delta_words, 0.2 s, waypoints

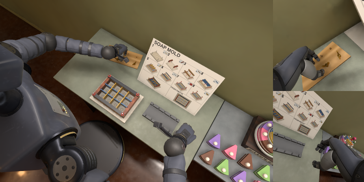R 205 855 131, -1 100 0, 75 1 66, 36, tips 15 21 125, 24 72 126, 6 72 126, -10 40 66, -21 39 59. L -80 999 646, 3 100 6, -47 6 -88, 18, tips 15 -23 124, 15 -70 125, 6 -43 74, -10 -40 66, -21 -39 59. Base. Camera 1054, 1 93 38, 100 -1 0

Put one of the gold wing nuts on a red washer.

R right 0t500500500i500500500m500500500r500500500l500500499 L down 2 tipaway 0 close 1t500498500i500502500m500500500r500501500l500501500 B500500500
